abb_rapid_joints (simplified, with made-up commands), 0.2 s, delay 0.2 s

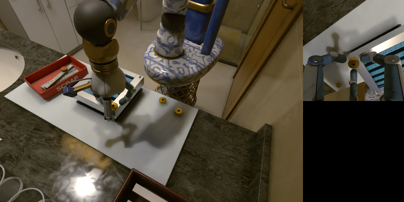R joints -31 31 -22 82 12 69 146, 552 144 81, 1 0 -100, -74 -67 0, 38, tips 0 -27 133, 24 13 133, -23 14 133. Torso joints 400. Camera 722 414 481, -51 -39 -77, -65 76 4
MoveAbsJ [-31.3,30.7,-21.9,82.1,11.7,69.1,145.9], v10, fine, tool0;
g_MoveTo 37.6;
Set_thumb [0.0,-26.8,132.6];
Set_index [23.7,12.7,132.7];
Set_middle [-22.8,14.0,132.6];
Set_torso [400.3];

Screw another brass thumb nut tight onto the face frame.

MoveAbsJ [-29.9,25.6,-16.3,85.0,7.2,70.2,121.1], v150, fine, tool0;
Set_thumb [0.0,-26.5,132.7];
Set_index [23.6,12.5,133.1];
Set_middle [-22.5,14.1,133.3];
